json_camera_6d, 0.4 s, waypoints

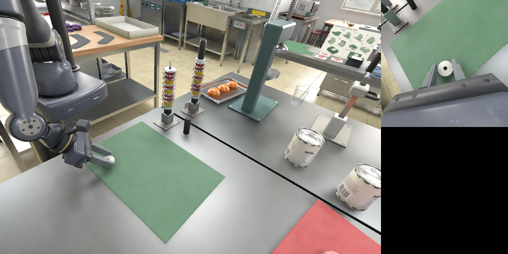R -256 96 633, 56 44 70, 39 60 -70, 36. Base. Camera 512, 11 -79 -61
{"arm": {"position": [-0.256, 0.096, 0.633], "rotation": [0.726, -0.669, -0.160, 0.395, 0.596, -0.699], "gripper": 0.036}, "base": [0.000, 0.000, 0.000]}

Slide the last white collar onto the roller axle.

{"arm": {"position": [-0.193, -0.041, 0.612], "rotation": [0.726, -0.669, -0.160, 0.395, 0.595, -0.700], "gripper": 0.032}, "base": [0.000, 0.000, 0.000]}
